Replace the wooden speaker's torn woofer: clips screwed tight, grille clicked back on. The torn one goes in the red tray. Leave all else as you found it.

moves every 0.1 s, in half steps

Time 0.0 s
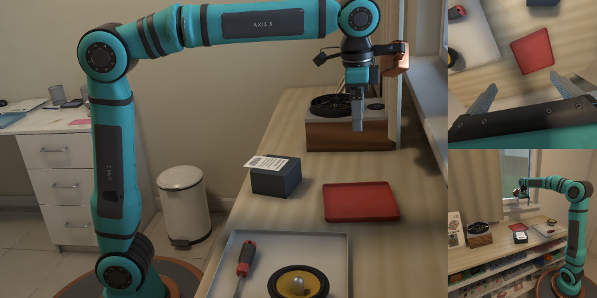C523 R566597489500600500529500596110

R497498501500500500460
R490498513500504500460
R480500532500508500460
R462502566500516500472
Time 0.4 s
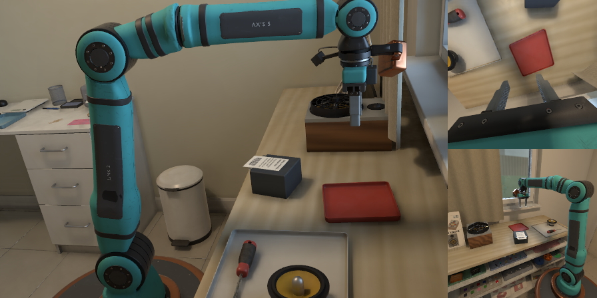C523 R564597491500600500532500595047

R446504598500524500500
R440504627500530500500
R443506641500534500500
R455508649501536498500
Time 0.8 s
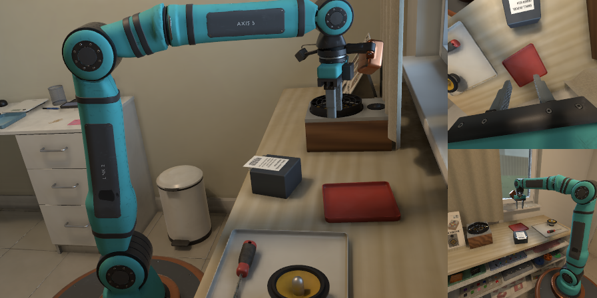C523 R556598511500600499547501588046

R470508651501538498500
R485508653501540498500
R499508653502540501500
R516508656502540501500
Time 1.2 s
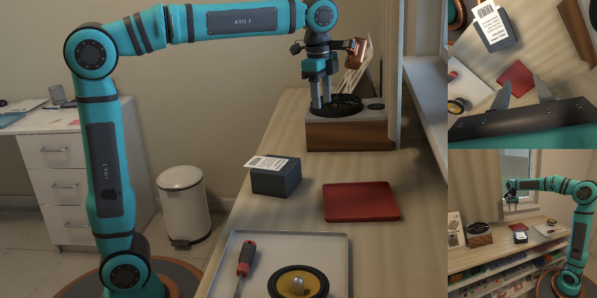C523 R554600535500600499565500576046

R529508657502540501500
R540510659503540499500
R547508659501540498500
R552508659501540498500
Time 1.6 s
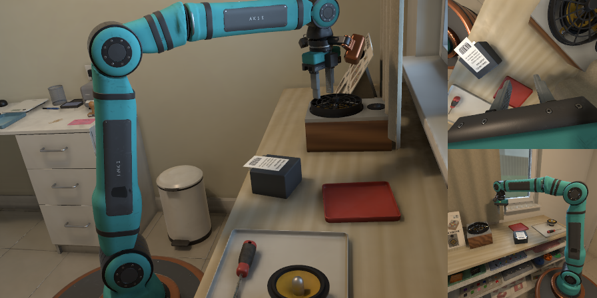C523 R560601561500600499580500560046

R557510658500540500500
R558510656502540501500
R561510656503538499500
R560508653503536499500
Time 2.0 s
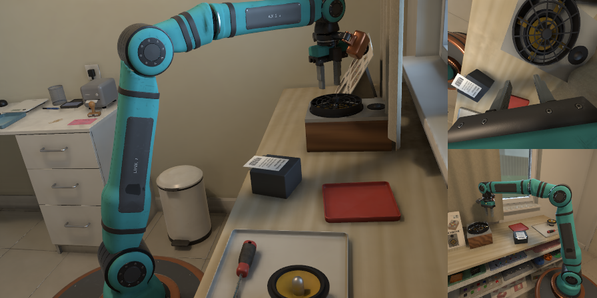C523 R570603586500600499591500541046

R561508648503536499500
R554508630502532501500
R543506602500524500500
R527502566500516500500
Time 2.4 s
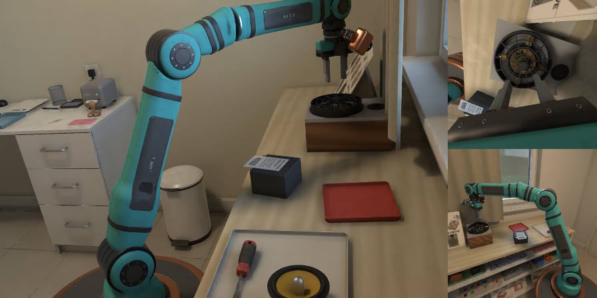C523 R579605607500600499597501525046

R512498533501508498500
hold
hold
hold
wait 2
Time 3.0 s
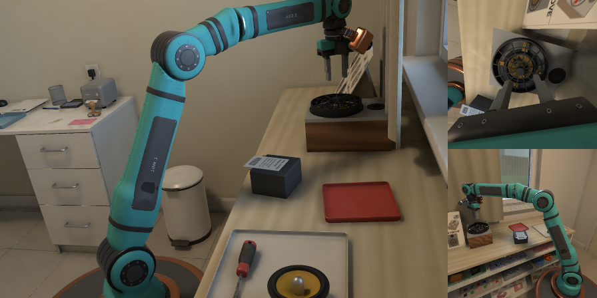C523 R580605609500600500597500522046

hold
R497494498
hold
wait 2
R497498498500500500490
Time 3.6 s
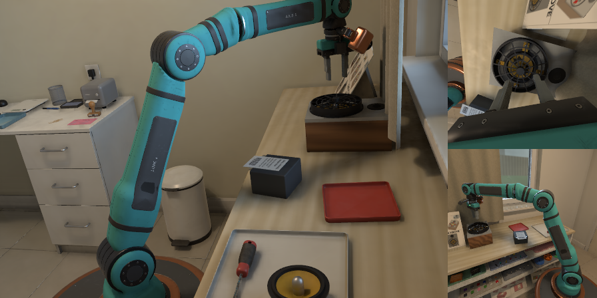C523 R580605609500600500597500522046

R495512497
R493530496
R490552494
R490566494
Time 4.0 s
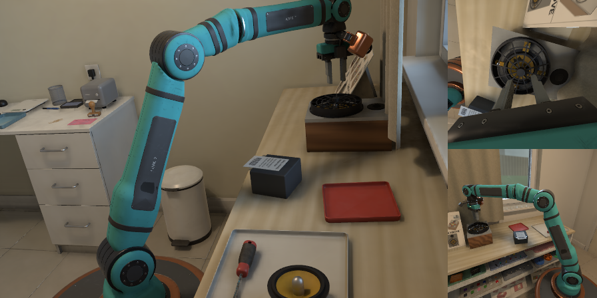C523 R580608609500600500597500522036

R490570494
R493566496
R495552497
R497538498
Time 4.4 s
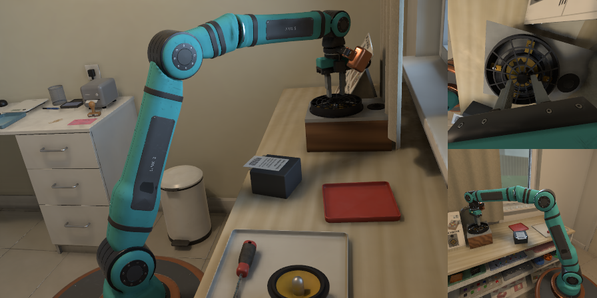C523 R579620608500600500597500522036

R497522498
hold
hold
hold
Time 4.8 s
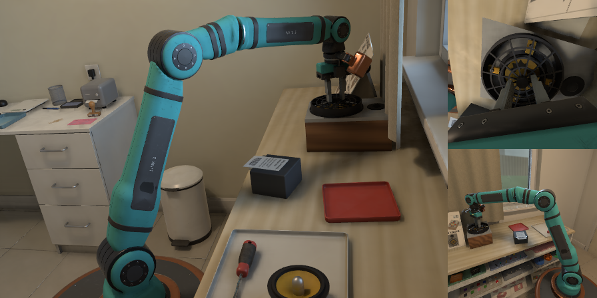C523 R578623608500600500597500522036

hold
R498496499500500500464
hold
hold
hold
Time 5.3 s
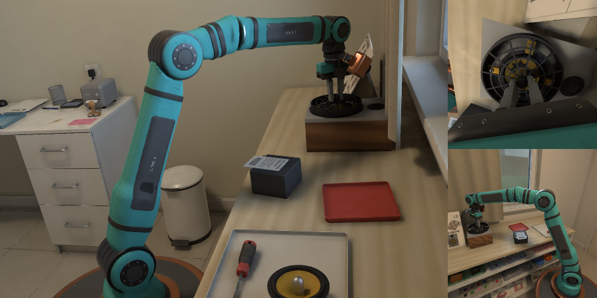C523 R579623608500600499597500522022

R497492498
R497484498
R497472498
R496456500
R498446496
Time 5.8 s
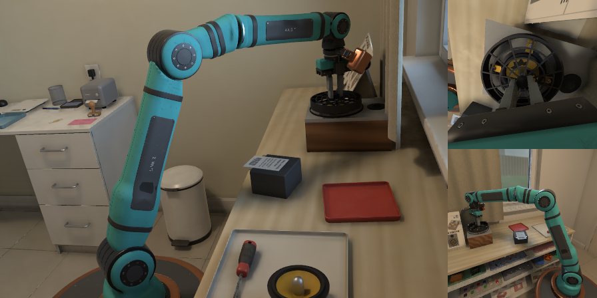C523 R578619608500600500597500522022

R496438491
R493444470
R485466444
R478492411
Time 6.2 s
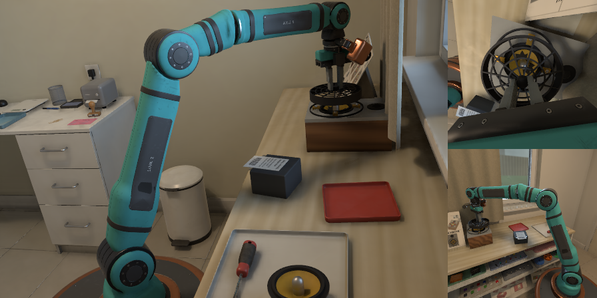C523 R577612603500600499597500522022

R470512378
R464522353
R462524337
R463522340500500500500
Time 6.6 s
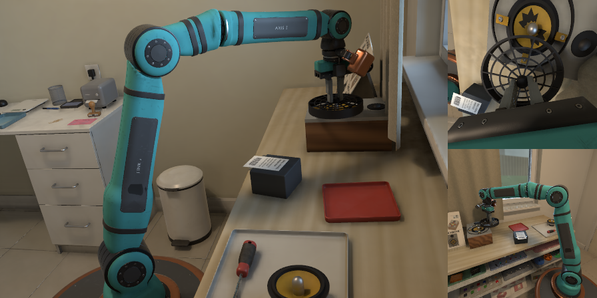C523 R572616580500600500597500522022

R464516350
R469520375
R476532405
R484562438
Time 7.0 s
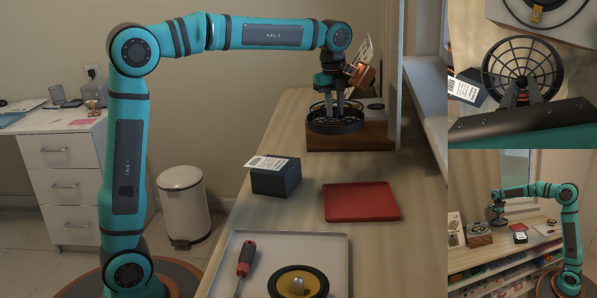C523 R568620561500600500597500522022

R492598467
R497624486
R498638496
R497626498
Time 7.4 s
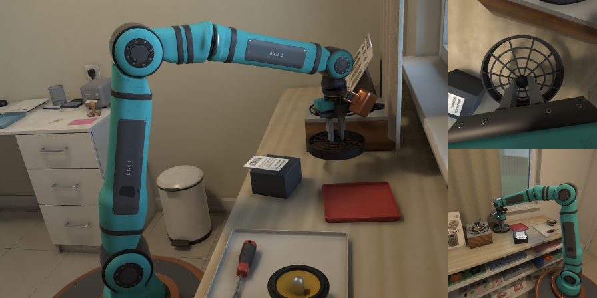C523 R567640558499600500597501522022

R497598498
R497566498501500498500
R498544499
R498528499
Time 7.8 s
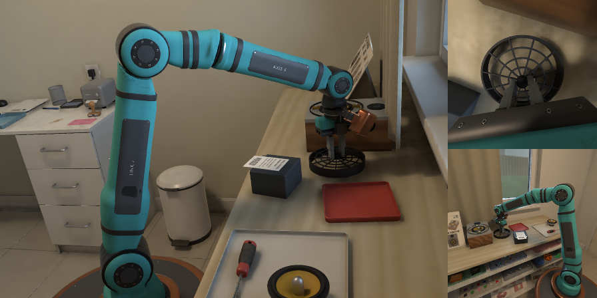C523 R567652558500600500597500522022

hold
hold
hold
R498500499500500500526
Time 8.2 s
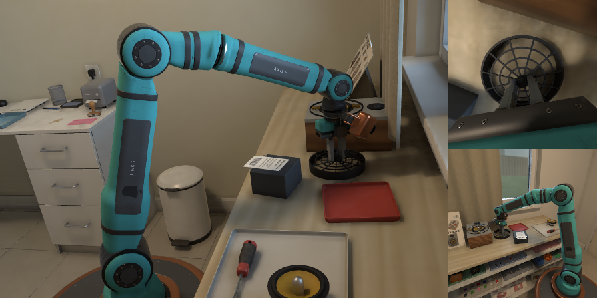C523 R567653558500600500597500522024

hold
hold
hold
R497492501
R497472501
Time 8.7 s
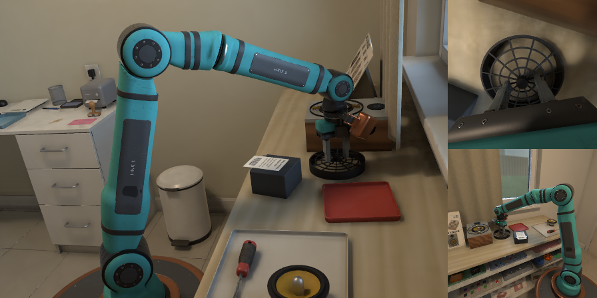C523 R567654558500600500597500522048

R497448498
R490430486500492500500
R477426472500478500500
R459440444500456500500
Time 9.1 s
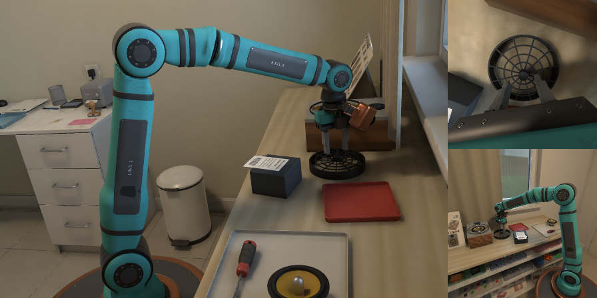C523 R566645557500600500597500526048

R440458418501436498500
R422476390500416500500
R412484372500402500500
R408486360500396500500
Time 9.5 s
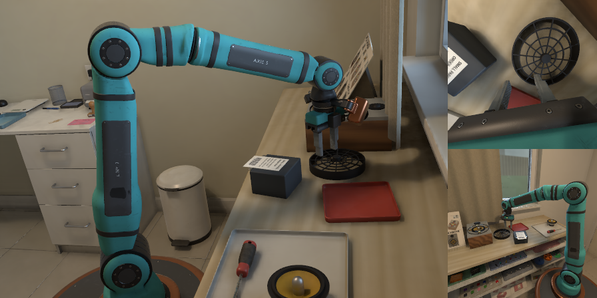C523 R556640542500600500578500563048

R409486354500394500500
R411486351500394500500
R415486348498396499500
R419486346498396499500
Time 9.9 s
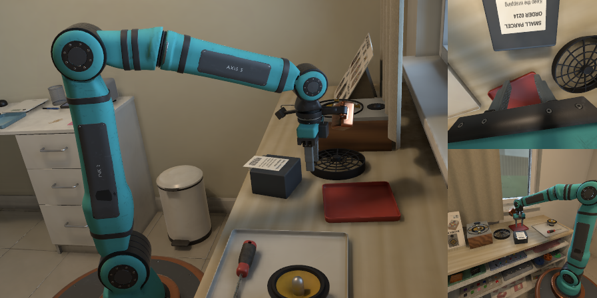C523 R542638518500600501530499595048

R421486347497398501500
R418486348496398502500
R414486350494400506500
R407486355490400508500
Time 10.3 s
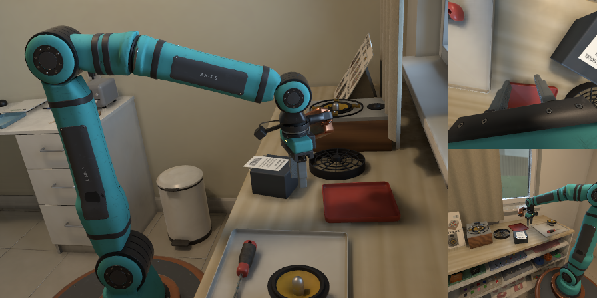C523 R530636497500600500480500598048

R402486359488402511500
R393486365483404516500
R388486369479406518500
R382486375476408520500
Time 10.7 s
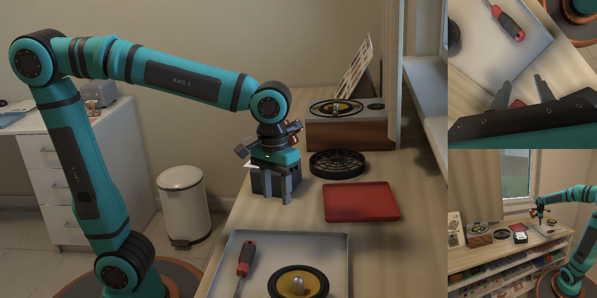C523 R515634474496600493432503573048

R381486384472414523500
R398486406474430519500
R421488430476448516500
R453492459485468509500
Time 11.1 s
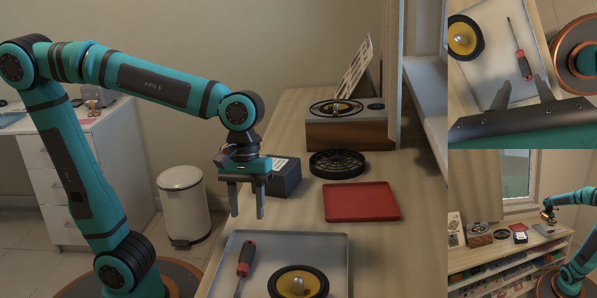C523 R495633456493597476405501532048

hold
hold
hold
hold
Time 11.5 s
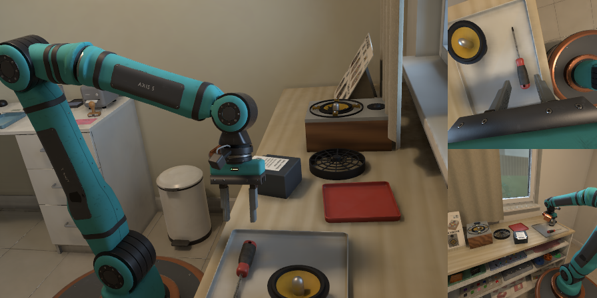C523 R493632453493596472403500525048

hold
hold
R499498502
hold
R498498503
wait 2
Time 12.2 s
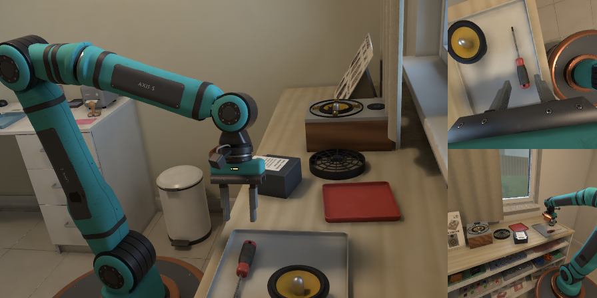C523 R493632453493596472403500525048

hold
R501520503494500501500
R502546504489500503500
R506580506483498504500
R506598506480498506500
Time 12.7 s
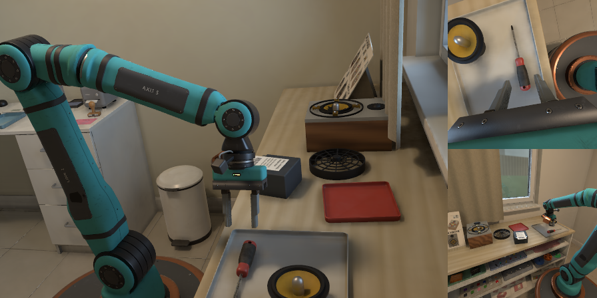C523 R493638454491594467403500525048

R506602506482498506500
R504594505486498503500
R501574503
R498556503
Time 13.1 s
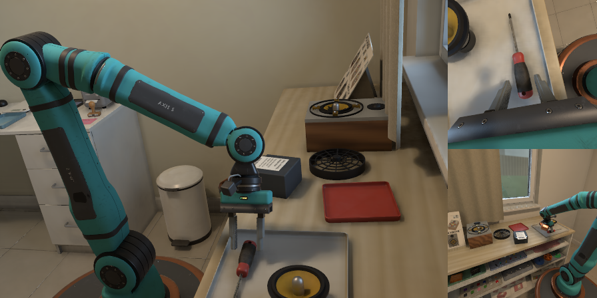C523 R494654454489591459403500524048

R499532502
hold
hold
hold
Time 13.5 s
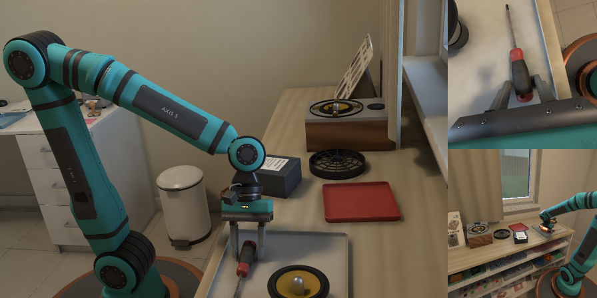C523 R494658454490591459403500524048

R497498501
hold
R497498501500500500495
hold
R499498502500500500495
R500498500500500500495
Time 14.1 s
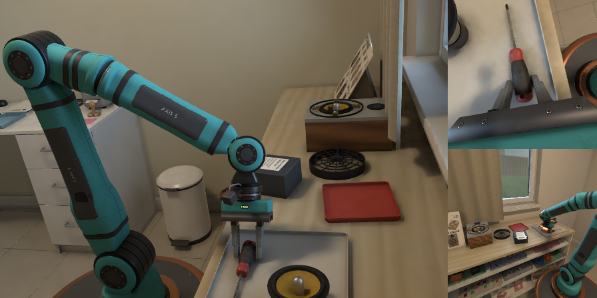C523 R494658454490591459403500524040

R500498500500500500495
R498498499500500500495
R497498501500500500495
hold
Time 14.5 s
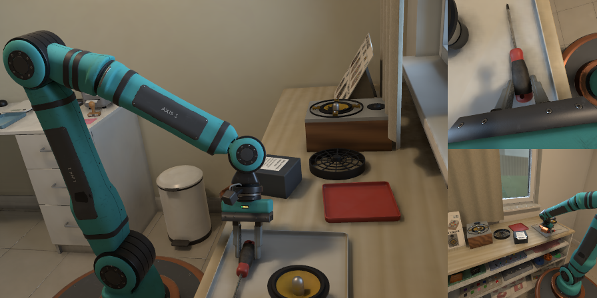C523 R494658454490591459403500524033

R499494502500500500495
R499488502
R499476502508500498500
R497460501520500494500
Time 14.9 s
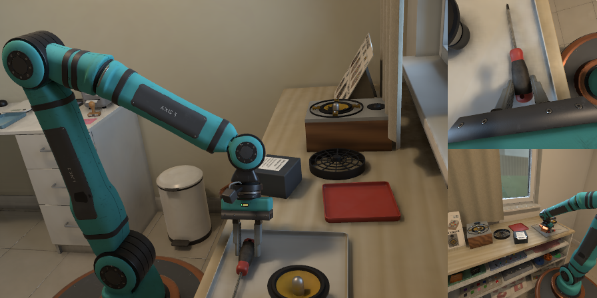C523 R494656455490591461403500524033

R497442501534500491500
R498428499545500488500
R499418497553500486500
R499412494561500486500
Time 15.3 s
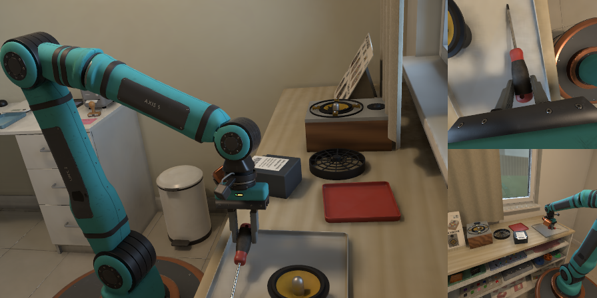C523 R494645455496599485403500524033

R499406494564500484500
R499404494567500483500
R497408493570500482500
R498412492574500483500
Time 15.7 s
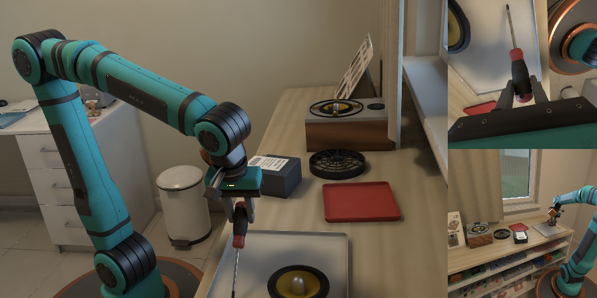C523 R494631454506597523403500524033

R496420491575500481500
R496430491575500481500
R495440492574500483500
R497452493572500483500
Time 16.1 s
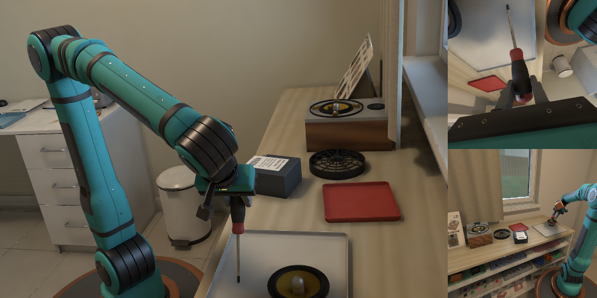C523 R493619452515579560403501524033

R497462493568500486500
R496474495563500485500
R497486498558500487500
R498500499552498488500
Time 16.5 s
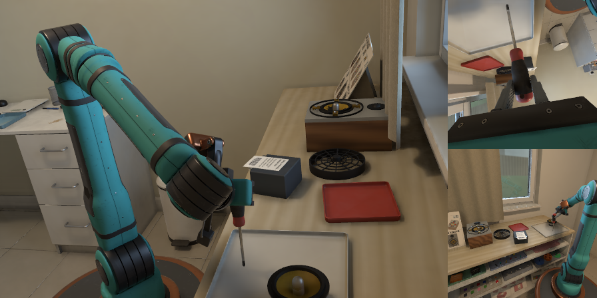C523 R493615451521552583403501525033

R497512501540498492500
R499518502525498494500
R497520501
R497514498502500501500
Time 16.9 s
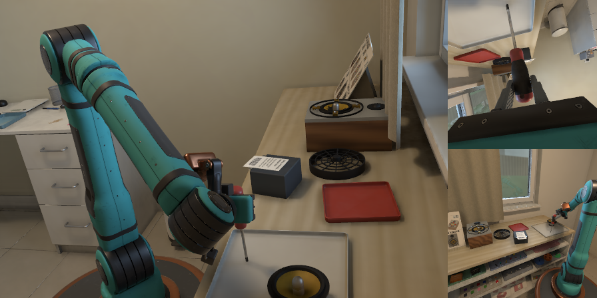C523 R493618451522538590403501524033

R495510490494500501500
R494512480487500506500
R494514475474500507500
R494514475461500509500
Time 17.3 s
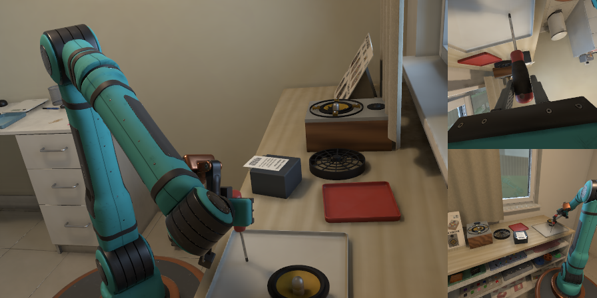C523 R492619448521542588403500524033

R494512482448500512500
R496510488434502515500
R497508493426502517500
R496506495423502518500
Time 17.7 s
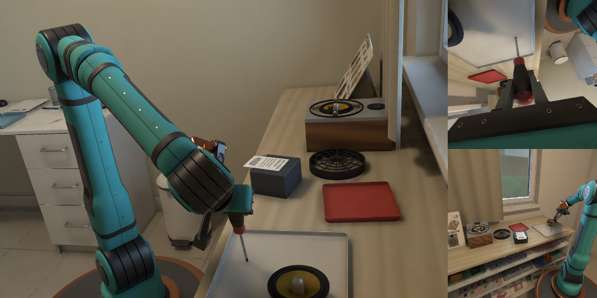C523 R492621445516572567403499524032

R496504495424500516505
R496502495428500517500
R497502493434500515500
R499500494442500513500
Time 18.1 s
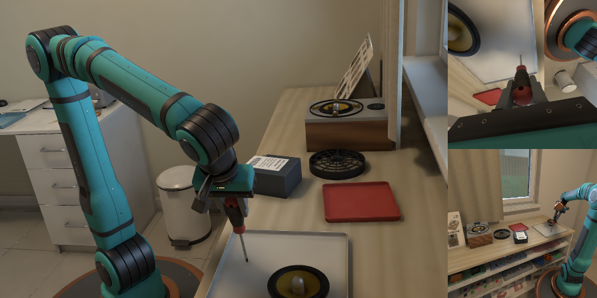C523 R491622444508593535403500524032

R498500496457500509505
hold
R498498499487500502500
hold
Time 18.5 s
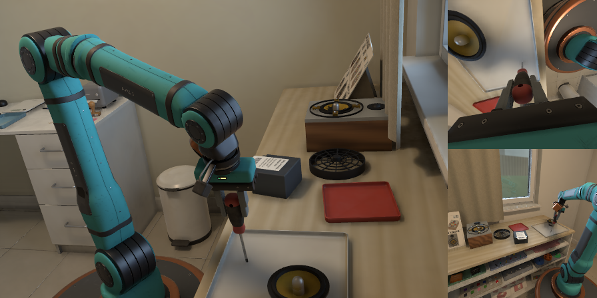C523 R491622444505597522403500524032

hold
hold
R498478499494500501490
R499456502489500503500
R507442516486500503500
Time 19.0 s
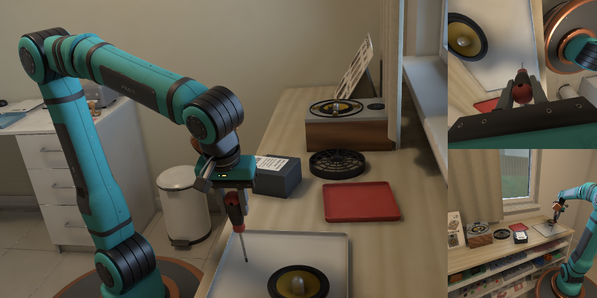C523 R491621443505598520403500524032

R517442537486502503500
R537452570486504503500
R553460597486504503500
R568466622486504503500
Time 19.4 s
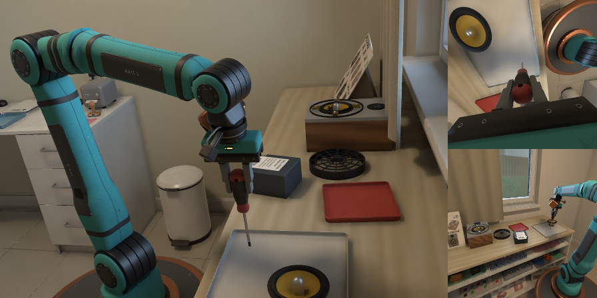C523 R496611452502599511403499526031

R574466635486506503500
R577466642487506502500
R577466645490506501500
R577466645493506500500
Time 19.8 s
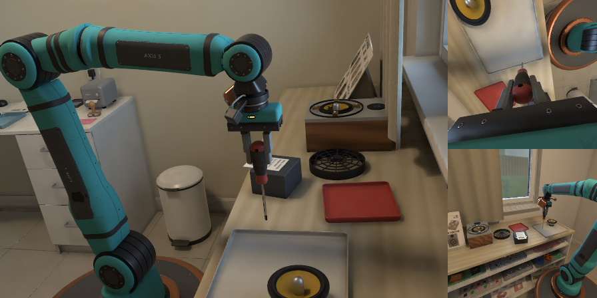C523 R508606473500600502404500529031

R579466646496506500500
R578466647497506501500
R580466648500506500500
R578466647
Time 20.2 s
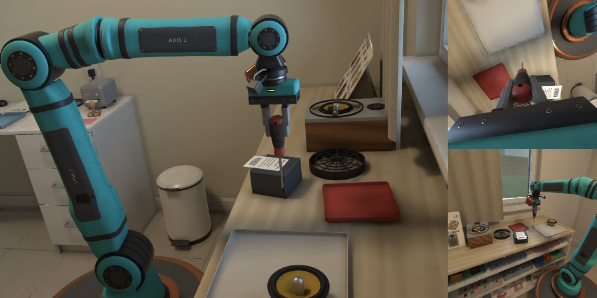C523 R521601497500600499405500532031

R580466648503506499500
R580466648503506499500
R580466648503506499500
R578468647503506499500
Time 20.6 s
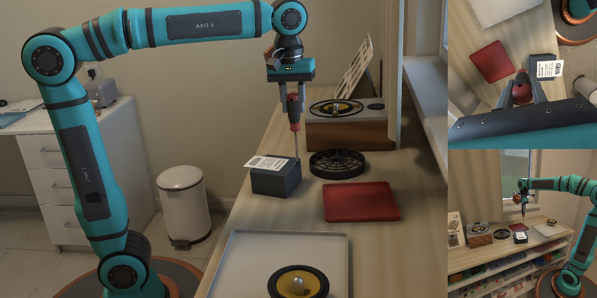C523 R533596517500600499406500535031

R578468647503506499500
R578468647503506499500
R579466646
R579466646502506501500
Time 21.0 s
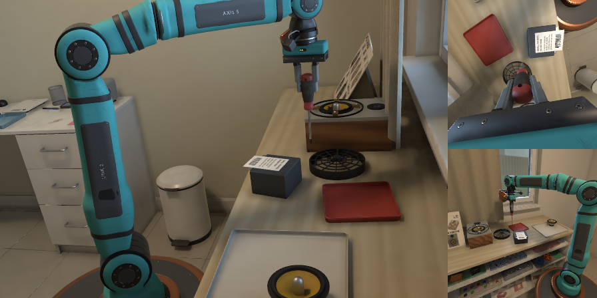C523 R547591544500600499408500539031

R579466646
R579466646500506500500
R579466646501506498500
R577466645
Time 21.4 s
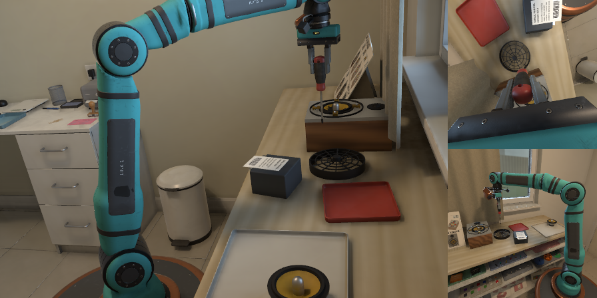C523 R560585567499600499409500541031

R576468639503506499500
R566474621
R553482597
R532500562501502498500
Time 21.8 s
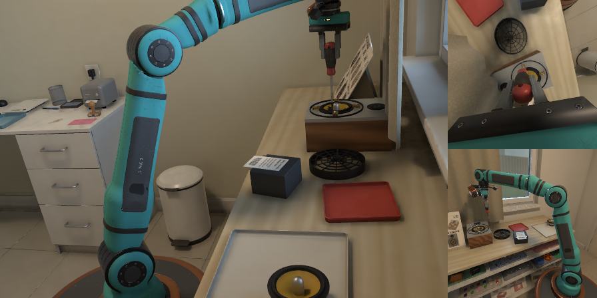C523 R572581588499600499410500544031

R517514534
R506518513
hold
hold
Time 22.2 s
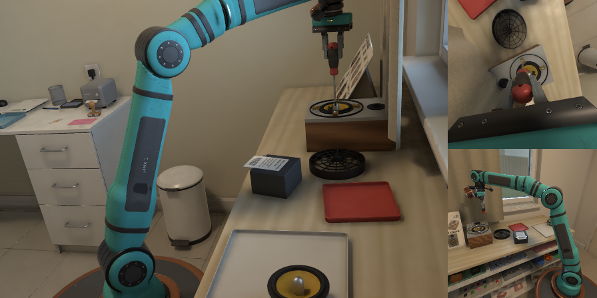C523 R574584592500600500410500544031

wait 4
R497496498
R495496497
hold
hold
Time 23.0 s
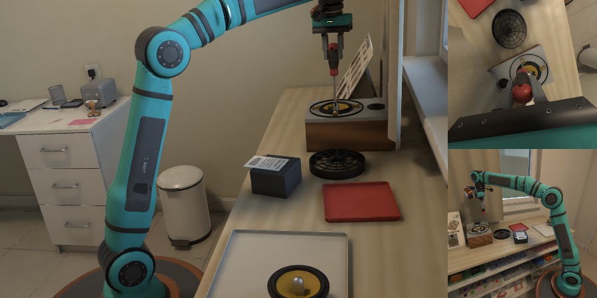C523 R574584592500600500410500544031

hold
hold
R498508499500504500500
R498518499500508500500
R497522498
